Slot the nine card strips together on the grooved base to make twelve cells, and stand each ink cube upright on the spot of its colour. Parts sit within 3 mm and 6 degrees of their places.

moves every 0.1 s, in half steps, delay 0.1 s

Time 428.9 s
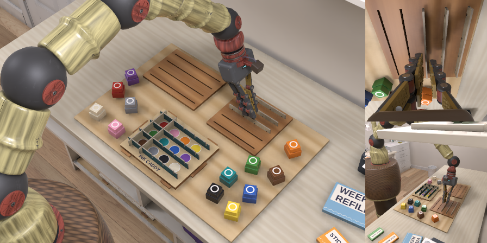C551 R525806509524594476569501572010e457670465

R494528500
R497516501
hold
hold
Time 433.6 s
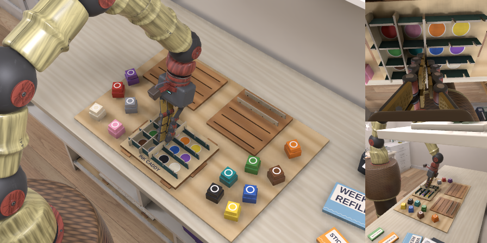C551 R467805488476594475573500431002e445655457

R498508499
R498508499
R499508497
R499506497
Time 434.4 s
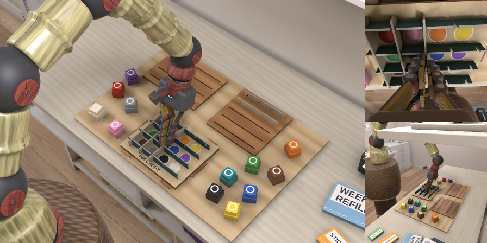C551 R467809489476594475572500431002e446657458

R499498497500500500510
R499498497500500500504
hold
hold
hold
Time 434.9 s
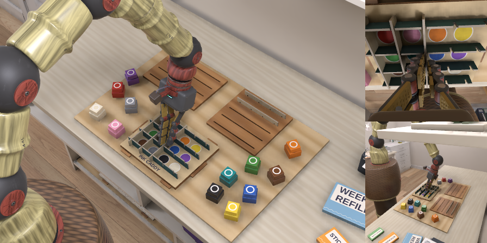C551 R467809488476594475573500431008e446657458

R496498499
R496496499
R496484499
R498466499
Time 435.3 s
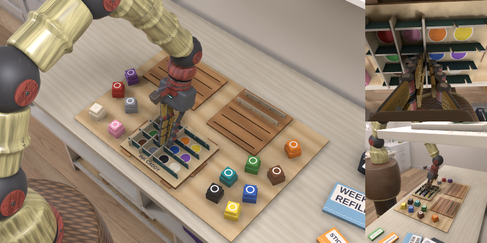C551 R467809488476594475573500431010e446657458

R504440501501496498500
R514424503501490498500
R539444515500470500500
R565480527499452502500
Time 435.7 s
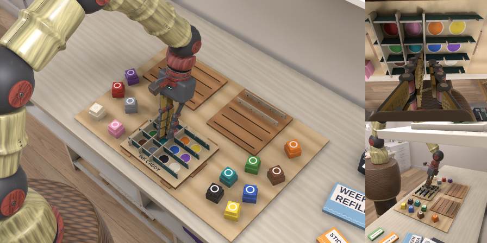C551 R468798489478594475575500434010e443651455

R581504535497442501500
R585508536498440499500
R583506534501440498500
R582506531501440498500
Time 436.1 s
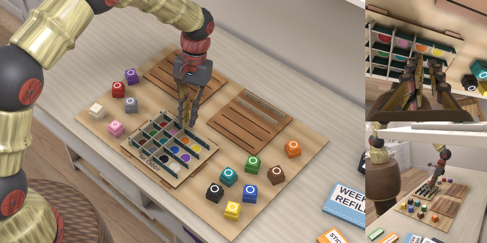C551 R484797496487594467594501466010e447656460

R582506531501440498500
R582508531501440498500
R583506534501440496500
R583506534501438496500
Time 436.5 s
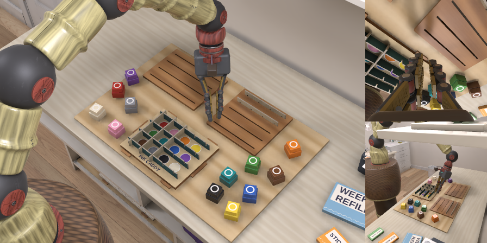C551 R502799503502594465600501509010e451664465

R583506536503438499500
R582508533503440499500
R582508533501442498500
R572510530501446496500
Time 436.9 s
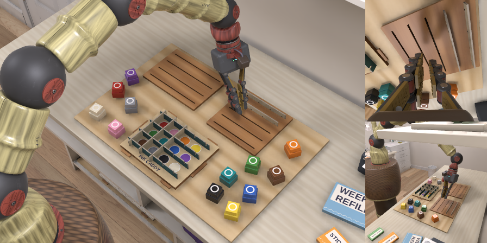C551 R520801510516594470586501550010e456670467

R548516520501464496500
R522518509501482498500
R506510502
hold
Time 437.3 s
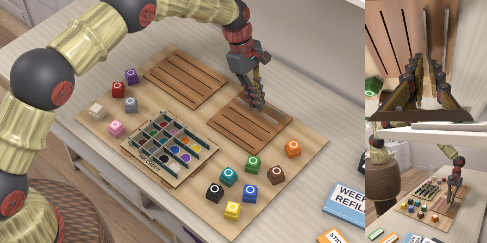C551 R531805515524594475570501571010e459676468

R496496499503498499500
hold
hold
R498514499
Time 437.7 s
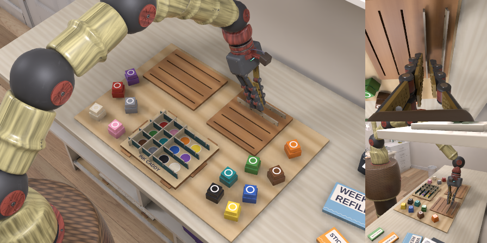C551 R531805515524594477569500573010e459676468

R497528501498502499500
R496530500
R497516501501500498490
hold
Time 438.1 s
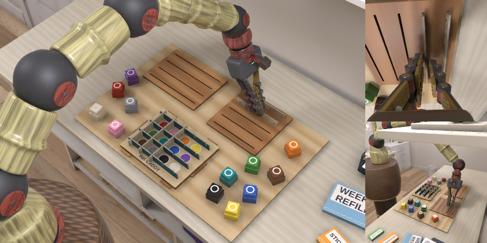C551 R531810516524594475569501572010e460680470

R497498497500500500500
hold
hold
hold
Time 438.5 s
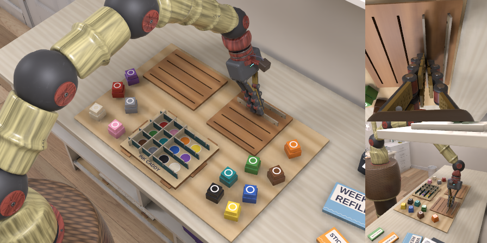C551 R531811516524594476569501572003e460681470

hold
hold
R498482499
R494464498501502498500
R476444484501518498500
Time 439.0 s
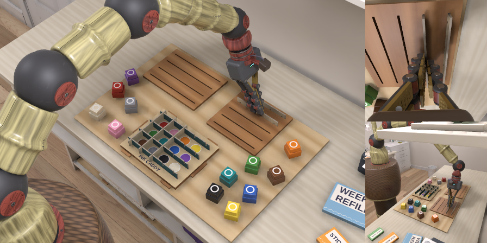C551 R531811516524594475569501572002e460680470

R454438470500536500500
R435452458500550500500
R424474452499558502500
R419494450499562502500
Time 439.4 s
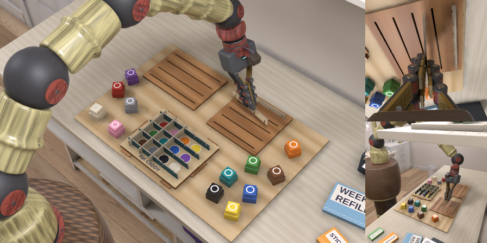C551 R523800511520594472583499555002e456670467

R420498452499564502500
R419498450499566502500
R419498448499566502500
R417498447501564503500
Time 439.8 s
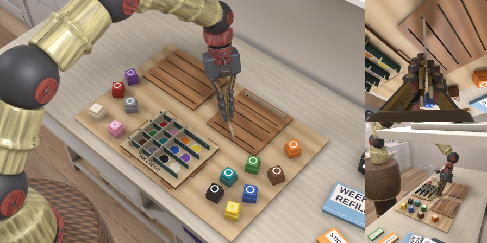C551 R507800501505594466599499513002e452664464

R417498447501564503500
R419496450499564502500
R420498452499564502500
R422500453499562502500
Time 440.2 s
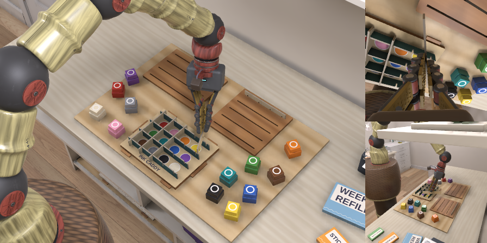C551 R490800490490594468595499468002e450657458

R427502455499558502500
R446506467499542502500
R470508482501524503500
R488508493
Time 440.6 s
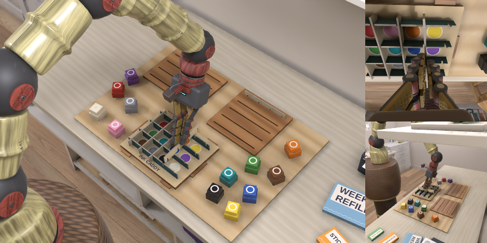C551 R476801482478594474575499434002e448652452

R494504498500502500500
hold
R497496497
hold
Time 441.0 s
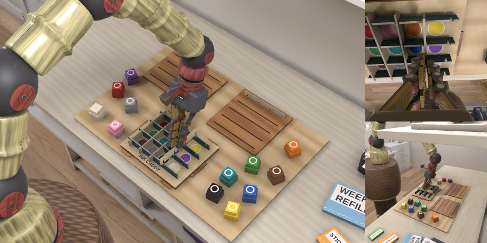C551 R474802481476594475572500431002e448653452

hold
hold
R498502499
R498506499
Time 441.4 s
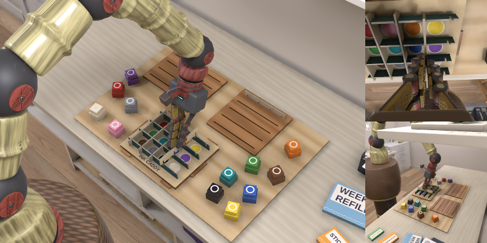C551 R474802481476594475572500431002e448653452

R497506497
R497506497
R496506499
R498508499
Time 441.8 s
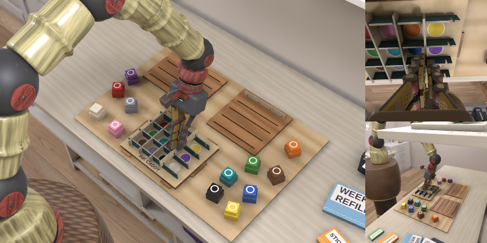C551 R474804481476594475572500431002e449654453

R498508499
R499508497
R498506499
R498506499
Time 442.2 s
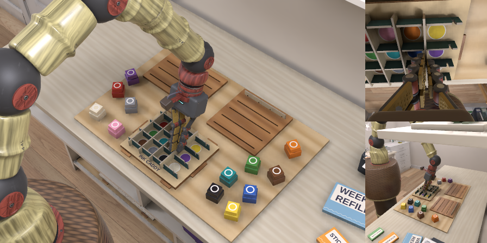C551 R474807481476594475573500431002e450655454

R498506499
R499506497
hold
hold
